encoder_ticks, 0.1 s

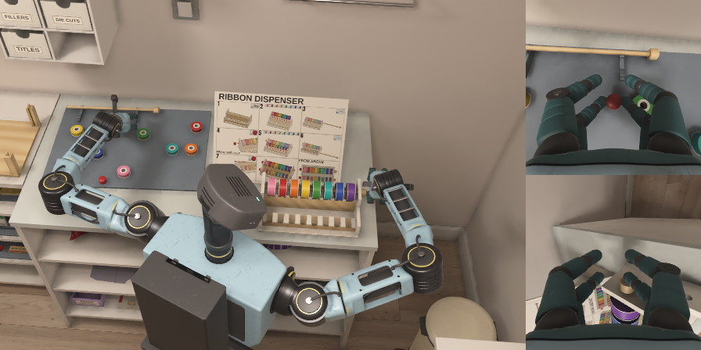R joints 111 51 -118 95 -90 44 21, 623 -208 102, 54 25 -81, -73 -34 -59, 29, tips 19 -23 131, 19 23 131, -19 23 131, -19 -22 131. L joints 113 102 -118 91 -112 39 -61, 487 658 67, 67 31 -68, 46 -88 5, 30, tips 19 23 131, 19 -23 131, -19 -17 133, -19 19 133. Torso joints 569. Base. Camera -566 -425 1544, 57 29 -77, 48 -88 2
3315,2627,711,3130,1020,2546,2291,29,19,-23,131,19,23,131,-19,23,131,-19,-22,131,3328,3209,702,3080,768,2488,1349,30,19,23,131,19,-23,131,-19,-17,133,-19,19,133,569,0,0,2048

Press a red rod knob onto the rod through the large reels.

3316,2626,711,3131,1019,2546,2296,30,19,-23,131,19,23,131,-19,24,131,-19,-22,131,3332,3209,747,3171,757,2636,1509,30,19,23,131,19,-23,131,-19,-6,130,-19,8,131,569,0,0,2048
